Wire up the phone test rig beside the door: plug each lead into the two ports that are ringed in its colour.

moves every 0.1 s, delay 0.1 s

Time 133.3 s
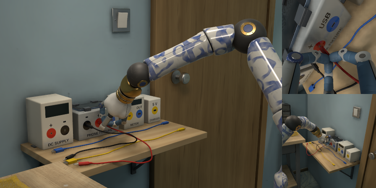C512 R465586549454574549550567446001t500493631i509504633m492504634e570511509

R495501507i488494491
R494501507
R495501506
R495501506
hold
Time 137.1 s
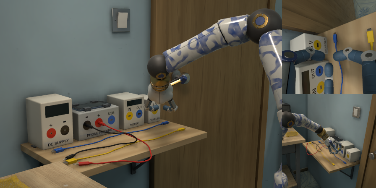C512 R517580583513571569486570430019t500482633i515509632m485509632e577508507

R500525518488511502500
R497522512492507502500
R497515507496503501500
R498509504
R498504501
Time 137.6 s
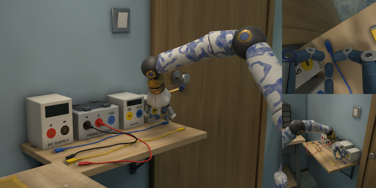C512 R517591590519582554473557422019t500482633i515509632m485509632e573517517

hold
hold
hold
R501500501
R501502503
R501503504500501501500
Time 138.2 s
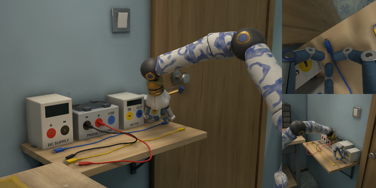C512 R517592590519582554474557423019t500482633i515509632m485509632e573517517

R501503504
R502503504
R502504504
R501505504
R501504503
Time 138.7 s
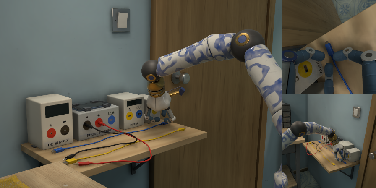C512 R518594592519582554472557423019t500482633i515509632m485509632e573519518

R500504503500501500500
R500505502
R498505502
R498505502
R498505503
